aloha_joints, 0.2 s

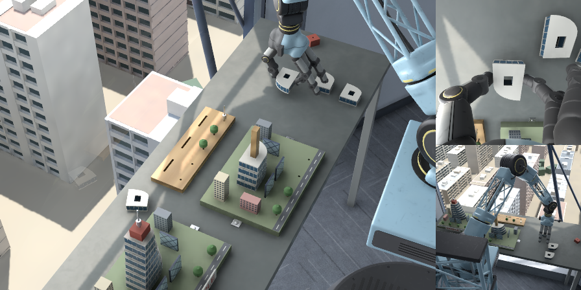R joints 23 46 -18 104 20 34 131, 578 -395 58, -3 0 -100, -100 7 3, 51, tips 0 -39 176, 30 110 168, 0 36 178, -30 110 169. Torso joints 500. Base. Camera 99 1195 1466, 28 -63 -72, -91 -41 0
[0.406, 0.803, -0.311, 1.818, 0.355, 0.601, 2.281, 0.34, 0.000, -0.039, 0.176, 0.030, 0.110, 0.168, 0.000, 0.036, 0.178, -0.030, 0.110, 0.169, 0.500, 0.000, 0.000, 0.000]

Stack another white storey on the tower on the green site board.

[0.432, 0.701, -0.271, 1.830, 0.235, 0.659, 2.081, 0.24, 0.000, -0.031, 0.174, 0.030, 0.102, 0.173, 0.000, 0.024, 0.175, -0.030, 0.103, 0.173, 0.499, 0.000, 0.000, 0.000]
